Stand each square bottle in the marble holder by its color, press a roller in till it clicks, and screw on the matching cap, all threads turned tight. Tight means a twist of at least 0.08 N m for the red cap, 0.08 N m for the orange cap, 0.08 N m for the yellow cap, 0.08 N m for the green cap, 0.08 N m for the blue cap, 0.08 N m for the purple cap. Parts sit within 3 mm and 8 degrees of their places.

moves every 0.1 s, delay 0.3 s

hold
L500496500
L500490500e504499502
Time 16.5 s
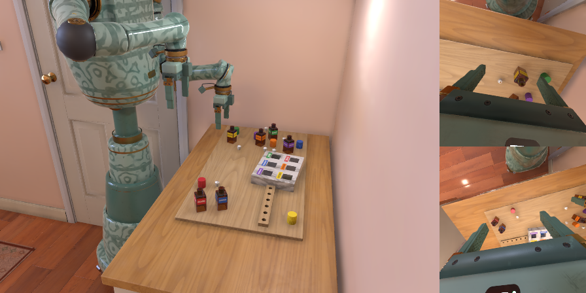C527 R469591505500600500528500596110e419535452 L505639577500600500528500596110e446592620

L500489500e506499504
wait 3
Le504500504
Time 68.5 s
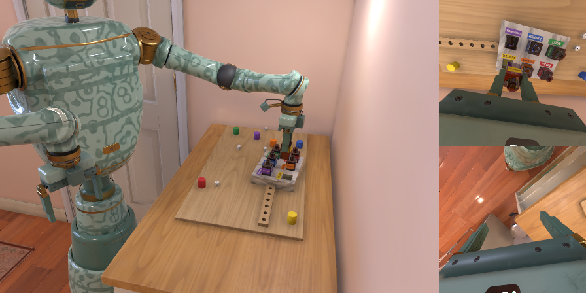C527 R415628416500600500566500575110e349565386 L558632500498600500538501592031e508584555

L501506502500500499500
L500502501
hold
hold
hold
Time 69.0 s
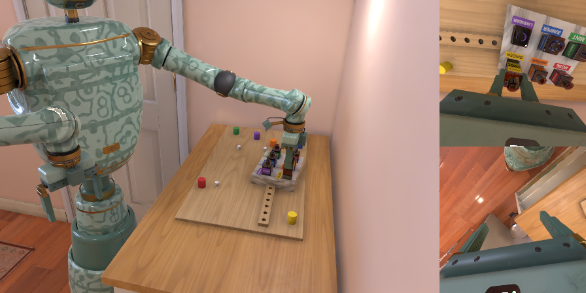C527 R415628417500600500566500575110e349565386 L560643498500600500537500593031e506588547

hold
L500499501
hold
L500499501
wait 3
L498500500
L497501499500499500500
L497504499
L498507500
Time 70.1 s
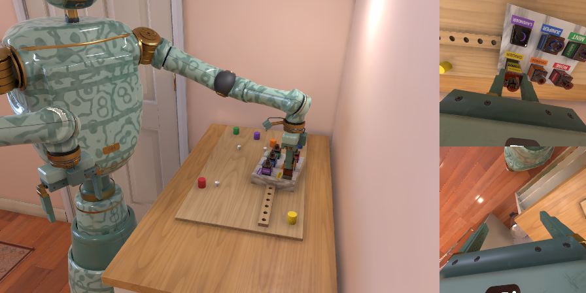C527 R415628416500600500566500575110e349565386 L560644498500600500537500593031e506588547

L499510501
L500512501
L500513500
L500512500
L500509500
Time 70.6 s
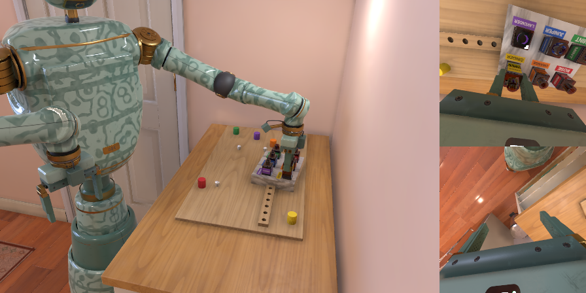C527 R415628417500600500566500575110e349565386 L559647498500600500536500593031e506590546

L499505500
hold
hold
hold
L500500501500500500511
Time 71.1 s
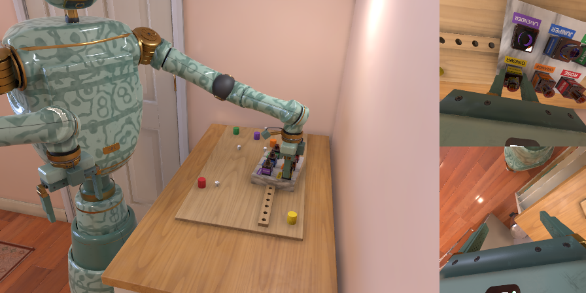C527 R415628416500600500566500575110e349565386 L559652497500600500536500593031e505591545

hold
hold
hold
L500496500
L500478500
L497460499500500500497
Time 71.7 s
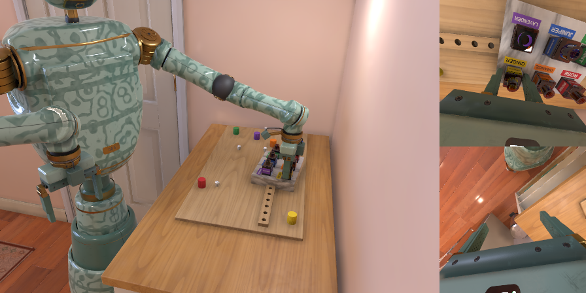C527 R415628417500600500566500575110e349565386 L559652498500600500536500593042e505591545

L483460499
L465471499500500500490
L448483499
L436492499
L431505499
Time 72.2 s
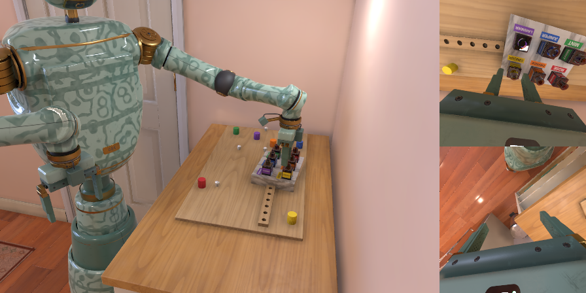C527 R415628416500600500566500575110e349565386 L555639497501600500537500593031e507588550

L432516499
L435526499
L438532499
L444533499
L452529499
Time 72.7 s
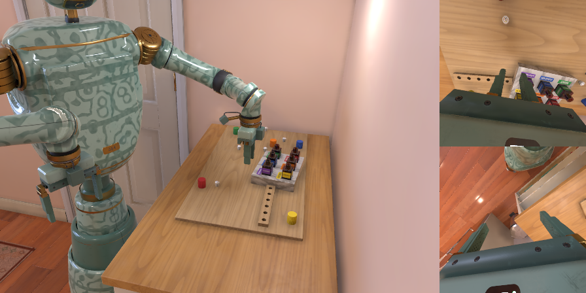C527 R415628417500600500566500575110e349565386 L523640496502600500537500593030e504592565

L470521499e489517500
L486514500
L496507500
hold
hold
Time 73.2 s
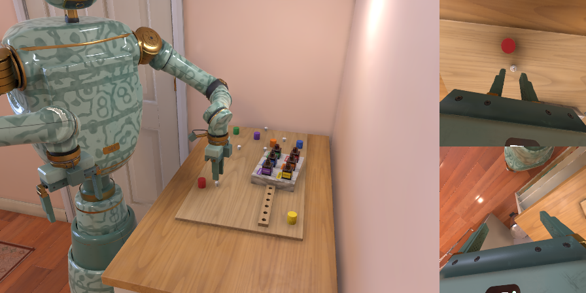C527 R415628417500600500566500575110e349565386 L500654495501600500536500593030e498601568

L500507501
L500514502
L500514502
L500509501
L500504501
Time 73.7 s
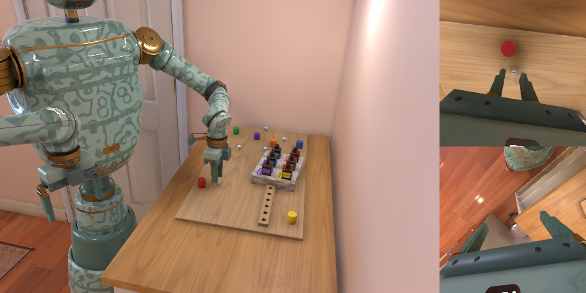C527 R415628416500600500566500575110e349565386 L499657495500600500536500593030e497603568

hold
hold
L500500500500500500469
hold
hold
hold
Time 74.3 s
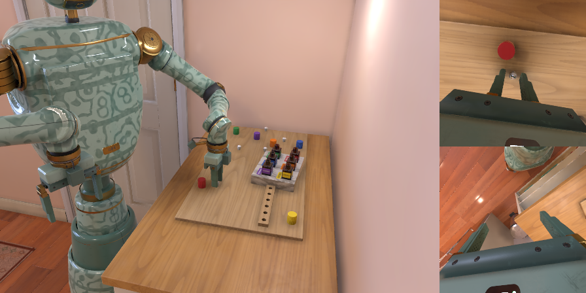C527 R415628417500600500566500575110e349565386 L499661496500600500536500593030e495605568

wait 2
L506483501
L515466503
L530460506
L542462508
L547464509
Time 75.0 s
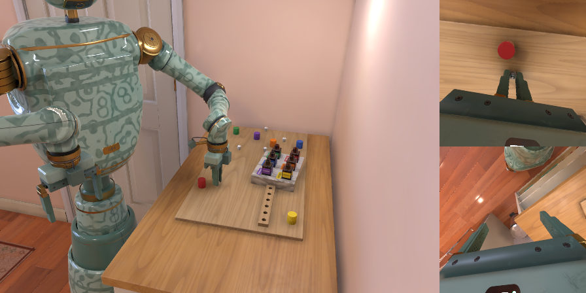C527 R415628416500600500566500575110e349565386 L500658496500600500536500593014e496603568

L549465509
L551471510e508485497
L553480510
L548495509
L539507508
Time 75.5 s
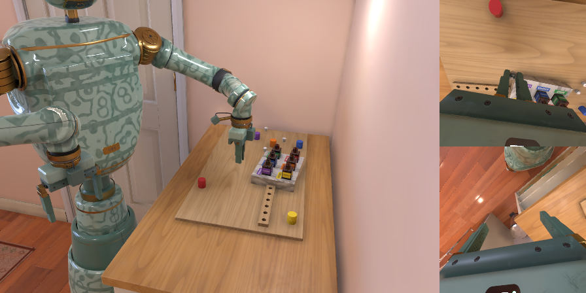C527 R415628417500600500566500575110e349565386 L521639500500600500537500593014e504591570

L523511505
L509510502
hold
hold
hold
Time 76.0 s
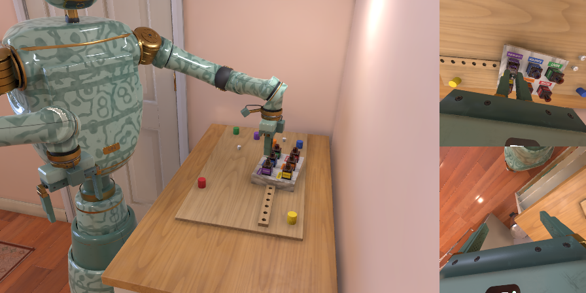C527 R415628416500600500566500575110e349565386 L543636504499600500536500593014e505589566

hold
L499503500
L498506499
L499507499
L499507500
L499506500
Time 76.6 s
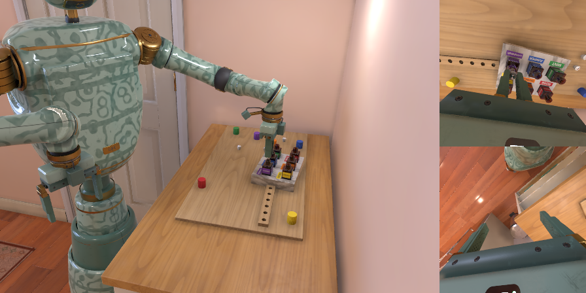C527 R415628417500600500566500575110e349565386 L543638504500600500536500593014e505590566

L500505501
L500503501
hold
hold
L500506500
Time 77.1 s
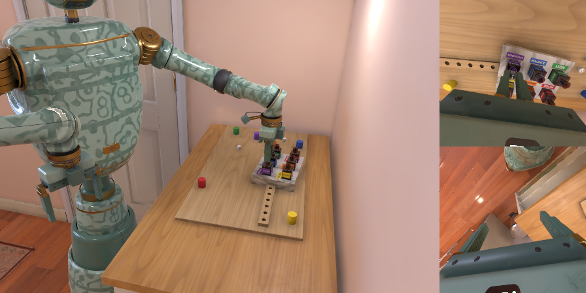C527 R415628417500600500566500575110e349565386 L543641504500600500537500593014e504591565

L500511500
L499515500
L499517500
L499518501
L499515501
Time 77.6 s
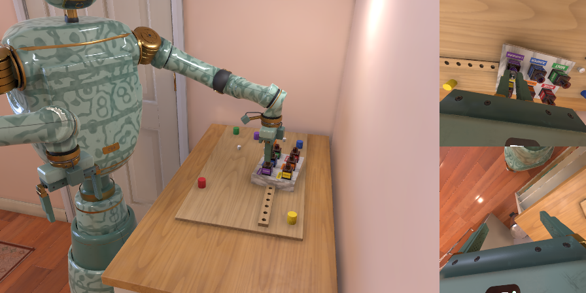C527 R415628417501600500566500575110e349565386 L543642504501600500536500593014e504592565

L499508501
L499501500
L499497500
L499495500
hold
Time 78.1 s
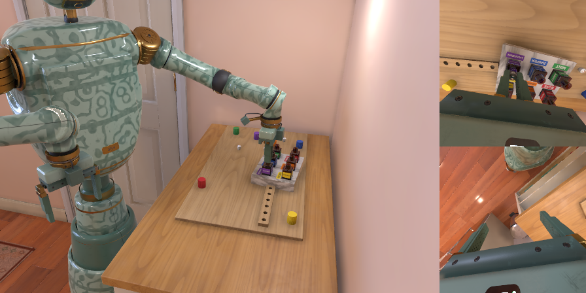C527 R414628417501600500566500575110e349565386 L543642504501600500536500593014e504592565

hold
hold
L500502501
L499504501500500501512
L499503500
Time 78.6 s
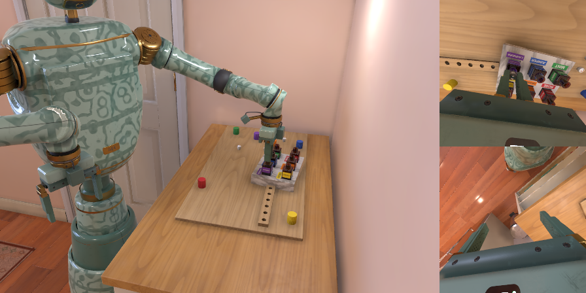C527 R415628416500600500566500575110e349565386 L543641504501600500537500593014e504591565

hold
hold
L500499500
L500493500
L500485503
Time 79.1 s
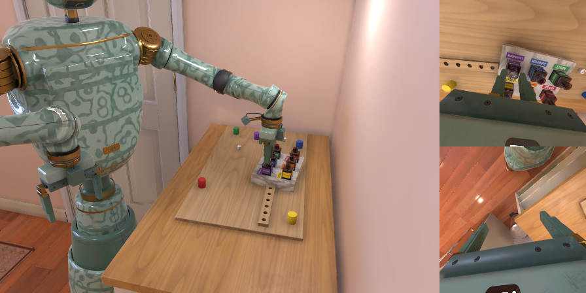C527 R415628416500600500566500575110e349565386 L543642504500600500536500593026e504592565

L504477515
L508474531500500500503
L513483549e497487536
L516496561e491490542
L517504566
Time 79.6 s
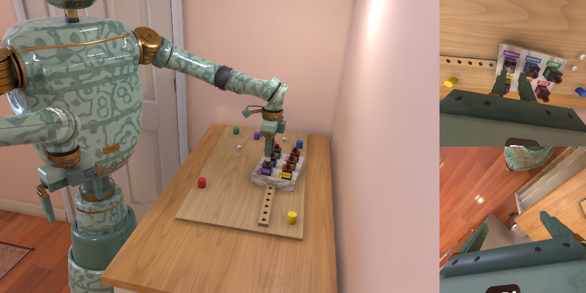C527 R415628416500600500566500575110e349565386 L544635508500600500536500593027e505589568

L518507565
L516519561
L514532553
L511543542
L508544529
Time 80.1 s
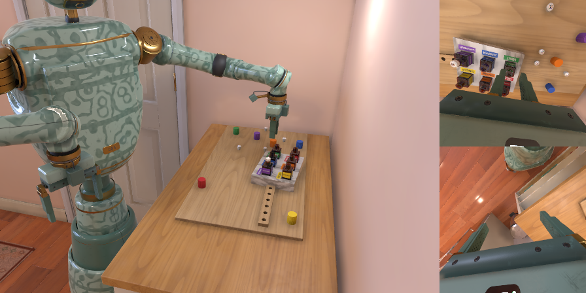C527 R415628417500600500566500575110e349565386 L553635540500600500537500593029e501581589

L504533516
L501518506
L499507501
hold
L500500499
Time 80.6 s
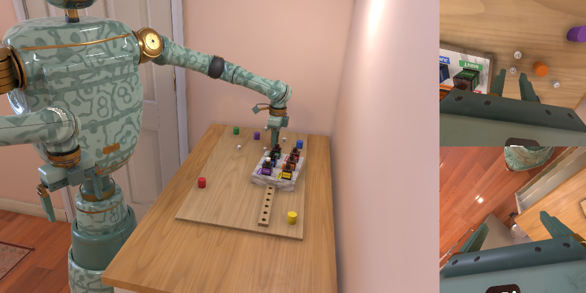C527 R415628417500600500566500575110e349565386 L557654557500600500537501593029e496585594

hold
L500501499
L501507499
L502513499
L501513499
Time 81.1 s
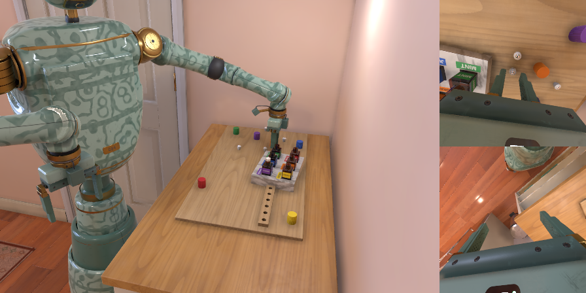C527 R415628417500600500566500575110e349565386 L557655557500600500537500593029e496585593

L500509500
L500504501
hold
hold
L499500500500500500471
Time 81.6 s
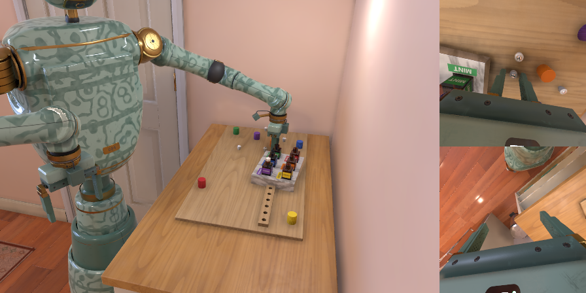C527 R415628417500600500566500575110e349565386 L558660556500600500537500593029e496588591

hold
hold
L500499500
hold
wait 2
L500483498
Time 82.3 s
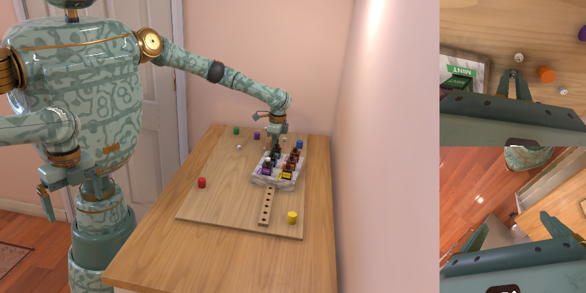C527 R415628417500600500566500575110e349565386 L558661556500600500537500593014e496588591

L499465496
L498452488
L497450478
L497456467
L496466460
L496485460
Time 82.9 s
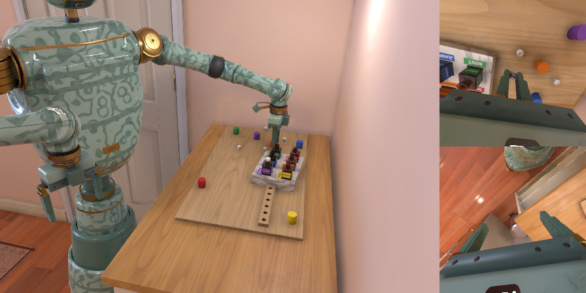C527 R415628417500600500566500575110e349565386 L557648554500600500537500593014e497583594

L496501465
L497509479
L499508492
hold
hold
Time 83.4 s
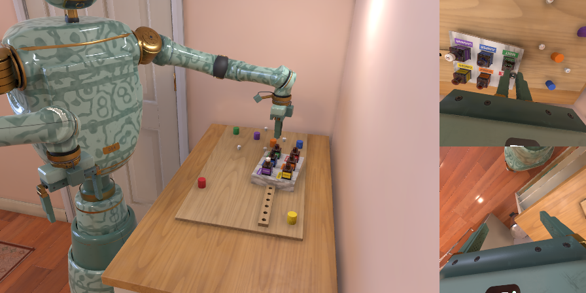C527 R415628416500600500566500575110e349565386 L555636534500600500537500593014e503584583

hold
hold
L500503501
L500505502
L500507502
L500506501
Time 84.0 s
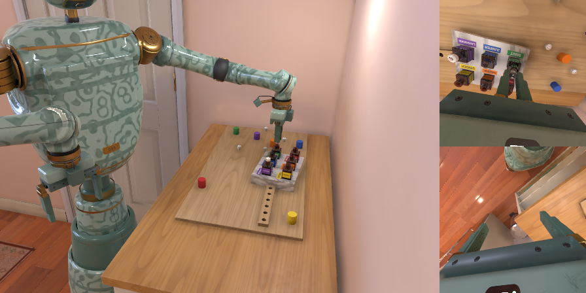C527 R415628416500600500566500575110e349565386 L555638533500600500537500593014e502585583

L500506500
L500505500
hold
hold
L499506500
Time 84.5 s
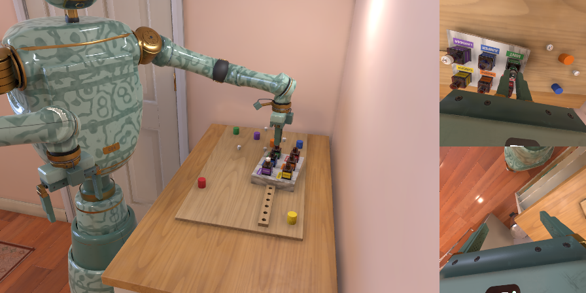C527 R415628417500600500566500575110e349565386 L556641534500600500537500593014e502586582

L499510500
L499514500
L499518500
hold
L499515500
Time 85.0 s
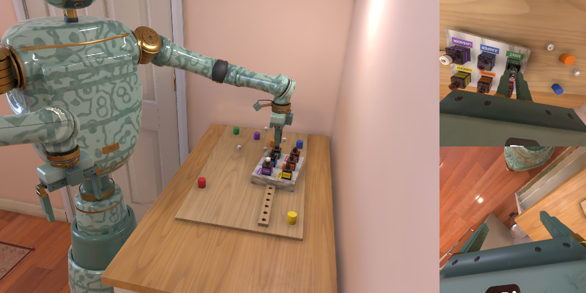C527 R414628417501600500566500575110e349565386 L556641534501600500536500593014e502586582

L499507500
L499500500
L499497500
L499495500
L499495500
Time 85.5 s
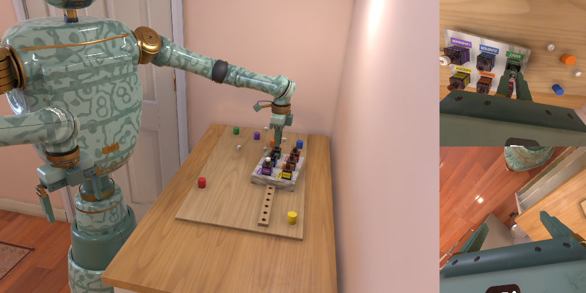C527 R415628417500600500566500575110e349565386 L556642534500600500536500593014e502586582

hold
hold
hold
hold
hold
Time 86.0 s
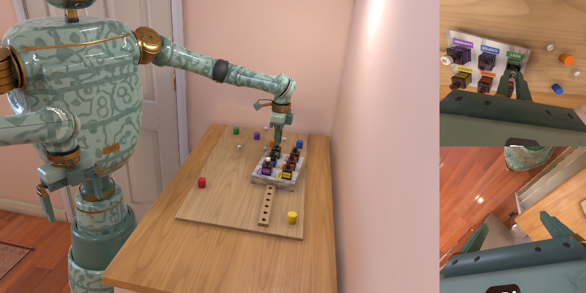C527 R415628416500600500566500575110e349565386 L556641534500600500537500593014e502586582

L500502500
L500505500500500500512
hold
L499501500
hold
L500499501
L500493501
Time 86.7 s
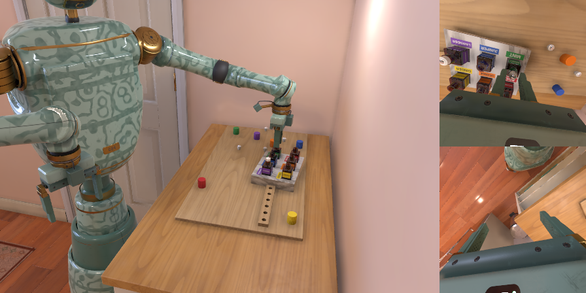C527 R415628417500600500566500575110e349565386 L556642534500600500537500593026e502586582

L499485502
L497478510
L495478521500500500503
L491494533e490487530
L489514541
